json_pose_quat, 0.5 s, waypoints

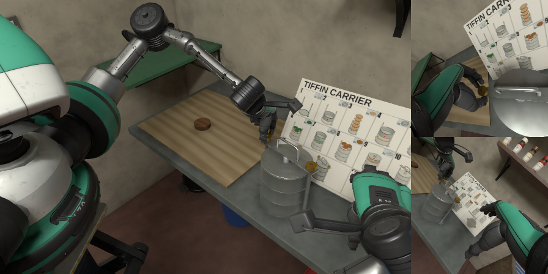R 651 37 278, 8 38 -92, 20 90 39, 96, tips 15 -12 123, 21 106 124, 4 106 125, -13 107 122, -28 104 102. L 502 346 206, 1 3 -100, -29 -96 -3, 28, tips 15 -26 124, 24 -69 125, 6 -68 125, -10 -41 61, -21 -40 55. Base. Camera 483 -313 706, -19 78 -60, 98 16 -10
{"right": {"position": [0.651, 0.037, 0.278], "rotation": [0.021, 0.105, 0.975, 0.196], "gripper": 0.096, "thumb": [0.015, -0.012, 0.123], "index": [0.021, 0.106, 0.124], "middle": [0.004, 0.106, 0.125], "ring": [-0.013, 0.107, 0.122], "little": [-0.028, 0.104, 0.102]}, "left": {"position": [0.502, 0.346, 0.206], "rotation": [0.017, -0.989, 0.144, -0.004], "gripper": 0.028, "thumb": [0.015, -0.026, 0.124], "index": [0.024, -0.069, 0.125], "middle": [0.006, -0.068, 0.125], "ring": [-0.010, -0.041, 0.061], "little": [-0.021, -0.040, 0.055]}, "base": [0.000, 0.000, 0.000]}

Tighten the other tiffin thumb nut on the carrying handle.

{"left": {"position": [0.503, 0.345, 0.206], "rotation": [0.019, -0.992, -0.128, 0.000], "gripper": 0.000, "thumb": [0.017, -0.050, 0.117], "index": [0.023, -0.055, 0.122], "middle": [0.006, -0.054, 0.121], "ring": [-0.010, -0.041, 0.064], "little": [-0.021, -0.039, 0.057]}, "base": [0.000, 0.000, -0.001]}
